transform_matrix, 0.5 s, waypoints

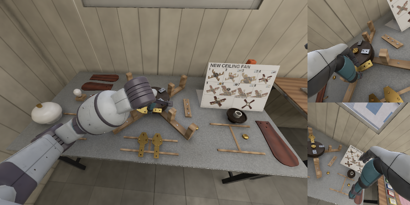R 498 -337 511, 0 0 -100, 100 0 0, 119, tips 21 -14 152, 30 130 154, 6 130 155. L 576 89 150, -1 2 -100, -100 -7 0, 8, tips 21 -39 153, 23 -79 154, 9 -55 79. Base. Camera 219 13 613, 66 11 -75, 16 -99 0
right matrix: -0.001 1.000 -0.003 0.498 1.000 0.001 -0.004 -0.337 -0.004 -0.003 -1.000 0.511; gripper: 0.119; thumb: 0.021 -0.014 0.152; index: 0.030 0.130 0.154; middle: 0.006 0.130 0.155
left matrix: 0.067 -0.998 -0.006 0.576 -0.997 -0.067 0.025 0.089 -0.025 0.004 -1.000 0.150; gripper: 0.008; thumb: 0.021 -0.039 0.153; index: 0.023 -0.079 0.154; middle: 0.009 -0.055 0.079
base: 0.000 0.000 0.000

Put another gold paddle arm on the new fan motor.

right matrix: -0.001 1.000 -0.003 0.497 1.000 0.001 -0.003 -0.337 -0.003 -0.003 -1.000 0.511
left matrix: 0.532 -0.847 -0.023 0.611 -0.846 -0.532 0.044 0.133 -0.049 -0.004 -0.999 0.153; gripper: 0.000; thumb: 0.024 -0.064 0.144; index: 0.027 -0.054 0.146
